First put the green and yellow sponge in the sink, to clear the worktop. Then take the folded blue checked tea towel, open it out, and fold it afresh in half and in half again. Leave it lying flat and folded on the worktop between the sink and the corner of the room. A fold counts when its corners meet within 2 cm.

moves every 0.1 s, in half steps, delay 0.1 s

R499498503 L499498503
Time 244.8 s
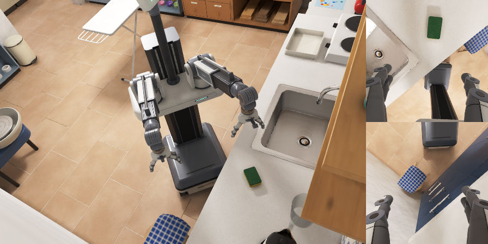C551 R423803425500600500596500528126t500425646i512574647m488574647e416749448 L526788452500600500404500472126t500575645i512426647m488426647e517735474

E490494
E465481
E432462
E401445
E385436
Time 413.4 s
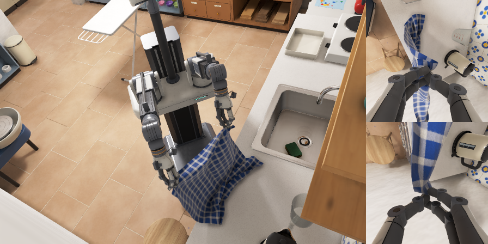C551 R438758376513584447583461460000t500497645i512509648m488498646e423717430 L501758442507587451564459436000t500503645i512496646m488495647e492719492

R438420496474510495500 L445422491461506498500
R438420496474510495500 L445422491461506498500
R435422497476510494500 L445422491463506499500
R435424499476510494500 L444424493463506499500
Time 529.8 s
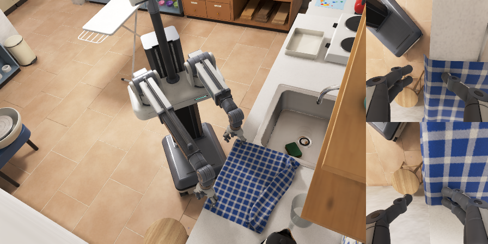C551 R466849394487599491587507452055t500463645i512535647m488535647e461786421 L511849478494600503587507452054t500536645i512465647m488465646e505786500

hold
L499500502
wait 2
R503500503 L501500503t500500501
R509500504497500501500 L506500501
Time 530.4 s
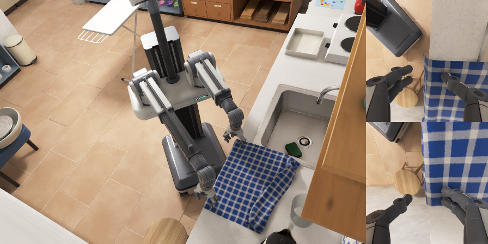C551 R466849394487599491587508452055t500463645i512535647m488535647e461786421 L511849478494600503587507452054t500536645i512465647m488465646e505786500

R516500507497500503500 L511500500
R523500512 L516500498
R527502514497500501500 L521502498t500503500
R529502513497500501500 L523502497
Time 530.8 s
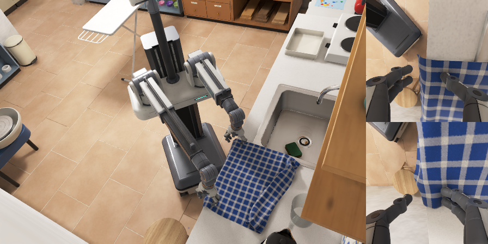C551 R468849395486598490587508452054t500463645i512534646m488535647e464787422 L513849478494600503587507452052t500534646i512465647m488465646e506786499

R531502514497500503500i500502501 L521502496
R533504515497498503500i500503501 L521500496t500504501
R533506515 L523502497501500498500t500504501
R529506513499500497500i500505501 L521502498499500497500
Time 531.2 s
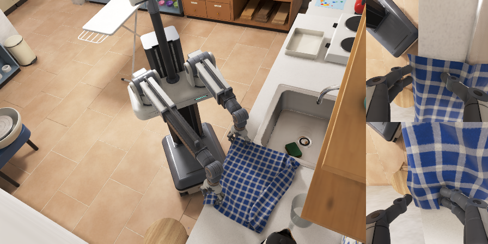C551 R475849398485598487587507452053t500463645i512531646m488535647e471787426 L518849477494600503587507452053t500535645i512465647m488465647e511786498

R527506514502500495500i500506502 L519502497498500495500
R523506512504500491500i500508502 L516502498498500495500t500503500
R517504510503500493500 L513502499t500503500
Ri500509502
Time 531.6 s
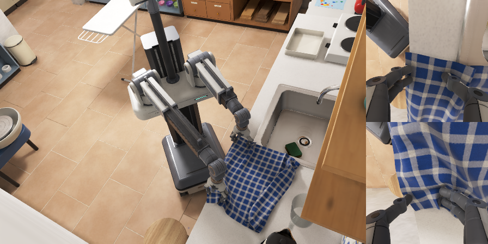C551 R480849400490599488587503451053t500463645i512531646m488535647e472787428 L521850476498600502587503452055t500537646i512465647m488465647e512786498

Ri500509502 L502500501500500500500
R502504501502500501500
Ri500508502 L500500500t500501500
Ri500508502 Lt500499500
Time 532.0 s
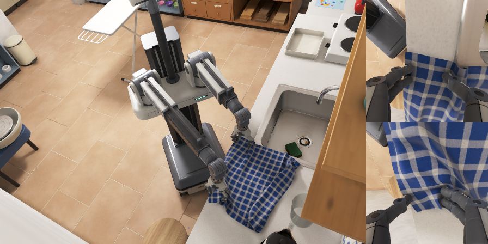C551 R481849400491599489587502451054t500463645i512534646m488535647e472787428 L522850476498600501587503452056t500538646i512465647m488465646e512786498

Ri500509502
hold
Ri500508501
R500506500499498502500 Lt500499500
R503504499495490506500 L502500501501506503500
R503502497491482511500 L505500502502514505500
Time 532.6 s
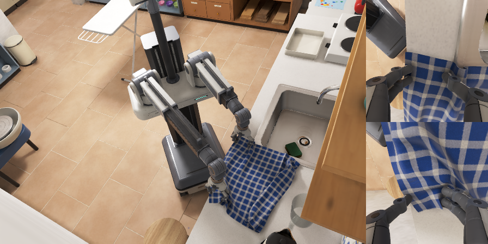C551 R481849400491599487589502454055t500463645i512536647m488535647e472787428 L522850476497600502587503450055t500537645i512465647m488465646e512786498

R504502495494474508500 L505500502503520503500t500499500
R501504494503470503500 L505500504502520501500
R500506496511474494500i500506501 L502502505497518497500
R501508498514482489500i500505501 L502504505494512493500
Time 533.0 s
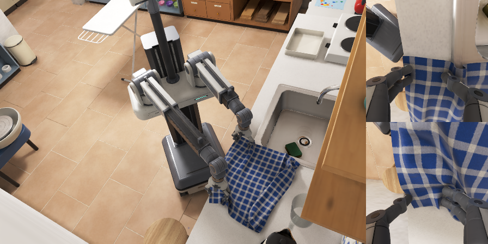C551 R481849399491598485595504469056t500463645i512537647m488535647e473787429 L523850477497600503580504441053t500536645i512465647m488465646e513786497

R500508500511490490500 L499502502494506493500
Ri500503501
hold
Ri500502500
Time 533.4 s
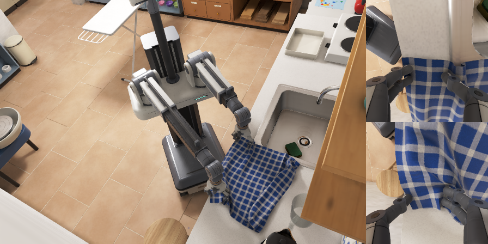C551 R482849399498599490597500474056t500463645i512538647m488535647e469787426 L523850477500600500578500437053t500536645i512465646m488465646e512786500

R499502502500500504500t500504500i500498500m500496500
R501500503494498513500t500505500i500495500m500495500
R503498503489494519500t500505500m500495500
R504498502490494517500t500504500m500496500 Lm500499501
R502500501495494511500i500495500 Li500500501
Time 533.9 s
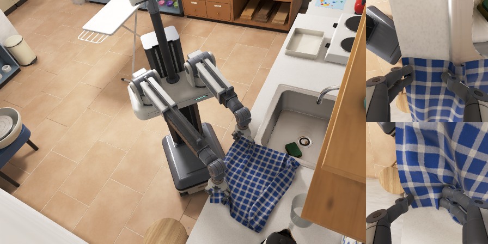C551 R482849399492599486597505476049t500467645i512536647m488532647e472787428 L523850477500600500578500437054t500536645i512465646m488465646e512786499

R502502501498492505500i500495500
R502504501498492504500i500495500
R502504501503492499500t500502500i500499500m500499500
R501506503508494493500t500506499i500497500m500495499
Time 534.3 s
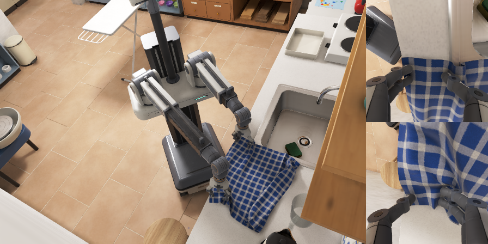C551 R483849399488598483598508480044t500470646i512532646m488529647e475787429 L523850477500600500578501437054t500536645i512465647m488465647e512786499

R498506504512494488500t500499500m500499500
R497506507513496486500t500499500i500498501m500501500
R496504505510498491500
R498504504504498495500t500499500
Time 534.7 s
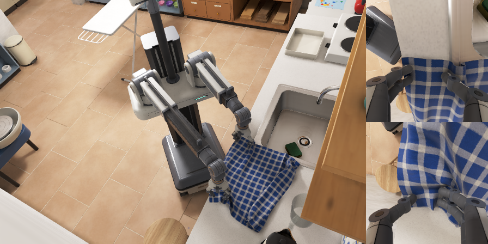C551 R483849399497599489599502484040t500471645i512529646m488527646e471787427 L523850477500600500578501437054t500536645i512465647m488465647e512786499

hold
Ri500500501 Li500500499
hold
R497502503501500503500t500505500i500496501m500495500 Lt500495500i500505500m500505500
hold
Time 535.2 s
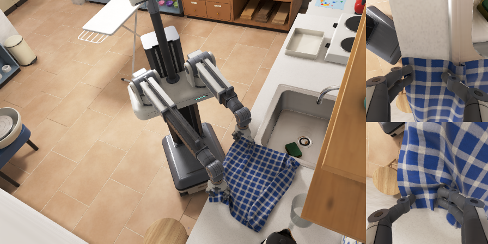C551 R483850400499600491599499485041t500470645i512528646m488529646e469787426 L523850477500600500578500437054t500536645i512465646m488465647e512786499

Lt500495500
Rt500505500i500495500m500495500 Lt500495500i500505500m500505500
Rt500505500i500495500m500495500 L502502501t500495500i500505500m500505500
Lt500495500i500505500m500505500
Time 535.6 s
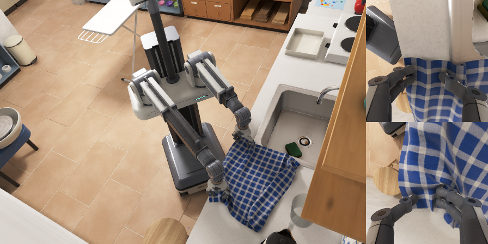C551 R483849400499600491599500485032t500475645i512524646m488524646e470787426 L523850477500600500578501437045t500531645i512469647m488469647e512786500

Rt500505500i500496500m500495500 Lt500495500i500505500m500505500
Rt500505500i500496500m500495500 Lt500495500i500505500m500505500
Lt500495500i500505500m500505500
Rt500505500i500497501m500495500 Lt500495500i500505500m500504500
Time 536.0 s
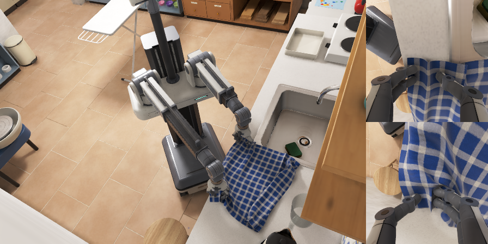C551 R483850400498600492599500485019t500482645i512519646m488518646e470787426 L523850477500600500578500437032t500524645i512475646m488474646e512786500

Rt500504500i500497501m500495500 Lt500495500i500504500m500504500
Rt500504500i500497501 Lt500495500i500504500m500504500
Rt500505500i500497501m500495500 Lt500495500i500504500m500504500
Ri500496501m500495500 Lt500495500i500504500m500504500
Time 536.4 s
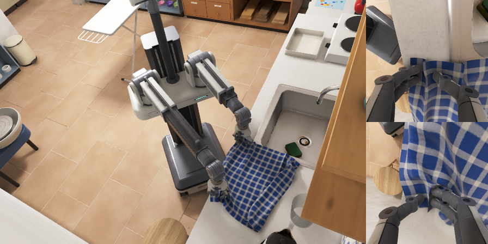C551 R483850400498600492599500485010t500487645i512515646m488513646e470787426 L523850477500600500578500437022t500518645i512480646m488478646e512786500

Rt500505500i500496501m500495500 L499502502t500495500i500504501m500504501
Rt500505500i500496500m500495500 Lt500495500i500504501
Rt500505500i500496500m500495500 Lt500495500i500504501m500504501
Rt500505500i500496501m500495500 L500504500t500495500i500505500m500504500
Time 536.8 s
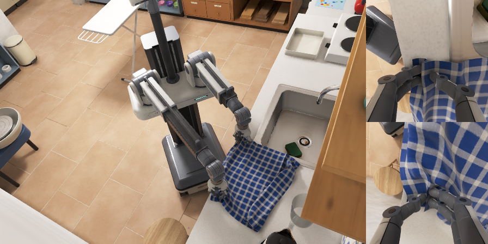C551 R483850400498600492599500485000t500492646i512510646m488508647e470787426 L523850477500600500578500437012t500513645i512484647m488482646e512786500

Rt500505500m500494500 Lt500495500i500505500m500505500
R500502500i500496500m500493499 L501502498t500495500i500505500m500505500
Rt500501499i500495500 Lt500495500i500505500
Ri500494500m500496499 Lt500494500i500506500m500505500
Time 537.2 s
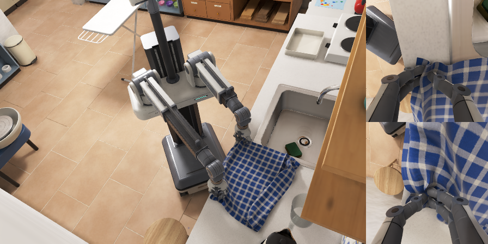C551 R483849400498600492599501485000t500493647i512508647m488507648e470787426 L523850477500600500578500437005t500509646i512487647m488486647e512786500

Rm500497498 Lt500494500i500506500m500505500
R497502501t500503498i500499499m500496498 Lt500499499i500501499m500505500
R497502501t500513494i500493496m500489495 Lm500506500
Rt500523487i500485491m500481490 L499502502m500507499
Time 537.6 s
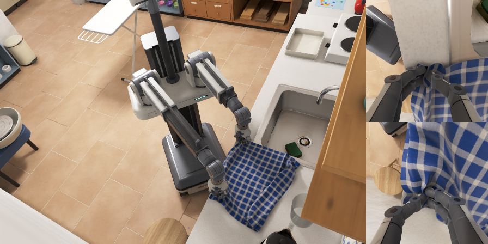C551 R483849400498600492599501485000t500491646i512505647m488505648e470787426 L523849477500600500578500437000t500506647i512489647m488489647e512786500

Rt500532480i500477487m500474485 Lt500493497i500505498m500504498
R500502500 Lt500481491i500514495m500511494
Ri500478488 L500502500t500472483i500521490m500519489
Lt500469480i500524488m500523487
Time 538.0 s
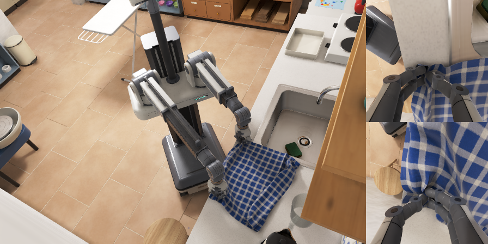C551 R483850400498600492599501485000t500494645i512504646m488504647e470787426 L523850477500600500578500437000t500506646i512490646m488491647e512786500

L499502502
hold
R499502502
hold
hold
L500504500
hold
L499502502
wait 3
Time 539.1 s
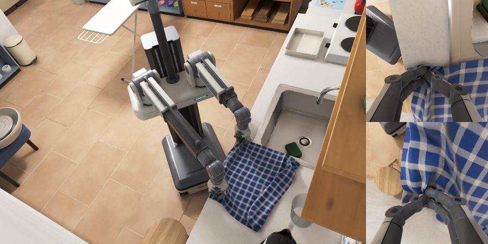C551 R483850400498600492599501485000t500494645i512504646m488504647e470787426 L523850477500600500578500437000t500505645i512492646m488491646e512786500

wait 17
R500500500501504498500t500527483i500481490m500477487
R498500499501508498500t500510492i500497496m500494494
R500500500497508501500t500484499i500519500m500518499
R502500501497504503500t500474500i500530501m500528500
R503496503496504505500t500467501i500533501m500528500
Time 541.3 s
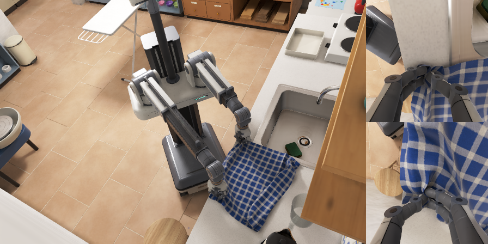C551 R483850400498600491598500481000t500493644i512506644m488506646e470787426 L523850477500600500578500437000t500505645i512492646m488491646e512786500

R501496503497504507500t500479501i500529501m500521500
R502498505497504507500t500491500i500522500m500510500
R502500505498502505500i500516500
R502500505498504504500
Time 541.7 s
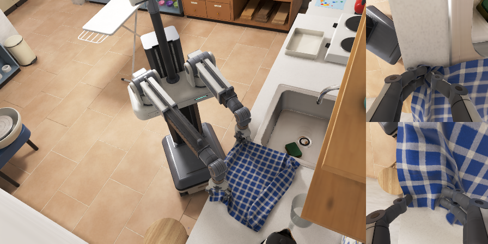C551 R483849400494599489598504478055t500464645i512537645m488534646e472787427 L523850477500600500578500437000t500505645i512492646m488491646e512786500

Rt500504500i500498501m500497500
R501500503499504502500t500511499i500488501m500491499
R500500504499504502500t500518496i500481499m500485497
R499500506502504501500t500497500i500493501m500502500
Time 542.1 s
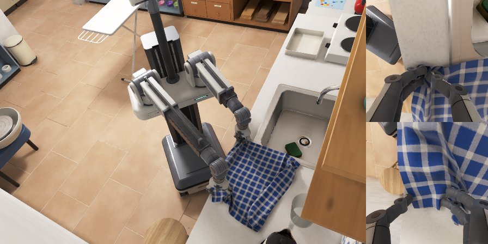C551 R484849401492599488597505475048t500469645i512539646m488531646e474787428 L523850477500600500578500437000t500505645i512492646m488491646e512786500

R499500506503504499500i500498501
Ri500504502
R500500504502504501500i500504502
R500500504i500504501
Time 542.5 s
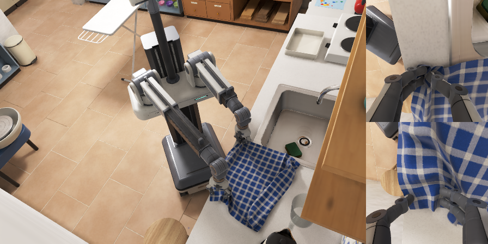C551 R483849402492599490596505473050t500465645i512532646m488534646e473787428 L523850477500600500578500437000t500505645i512492646m488491646e512786500

R502500505i500505501
R501500503500502500500i500505501
R501500503i500505501
Ri500505501
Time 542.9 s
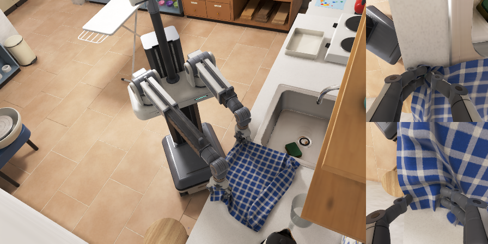C551 R484849402492599490596505472052t500464645i512533646m488534647e474786428 L523850477500600500578500437000t500505645i512492646m488491646e512786500

Ri500505501
Ri500505501
Ri500505501
hold
R500502500497498497500
R500502500496498494500
R498504499500496491500
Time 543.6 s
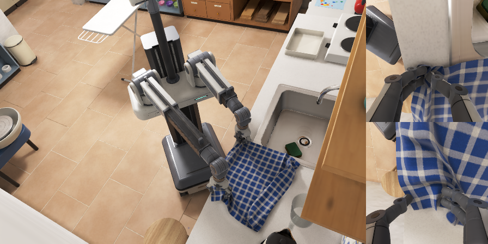C551 R484849402494599489596503472054t500464645i512535647m488534647e472787429 L523850477500600500578500437000t500505645i512492646m488491646e512786500

R497504497505492489500
R497504497508490488500
R497504497507492490500
R498502499503496493500i500501500
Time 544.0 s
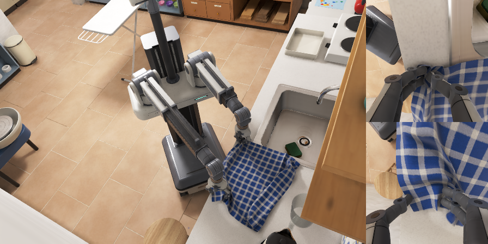C551 R484849402502600492597496476055t500464645i512538647m488534647e468787427 L523850477500600500578500437000t500505645i512492646m488491646e512786500

Ri500498500
Rt500500501i500497499
hold
hold
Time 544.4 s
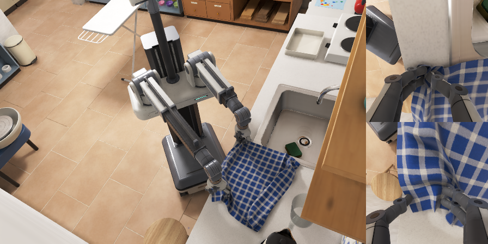C551 R484849402504600493597495477054t500464645i512536647m488534647e467787427 L523850477500600500578500437000t500505645i512492646m488491646e512786500

Ri500499500
hold
hold
R500502500
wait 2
R498502499500500500500t500505500i500495500m500495500
R500504500501500503500
R501504498500500504500t500505500i500495500
Rt500505500i500495500m500495500
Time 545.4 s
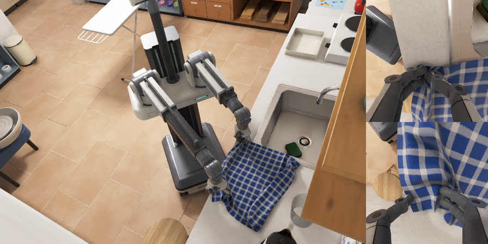C551 R484849401501600494597497477046t500467645i512531647m488530647e469787426 L523850477500600500578500437000t500505645i512492646m488491646e512786500

R503502499t500505500i500495500m500495500
R504502502t500505500i500495500m500495500
R504502500t500505500i500495500m500495500
R504502500t500505500i500495500m500495500
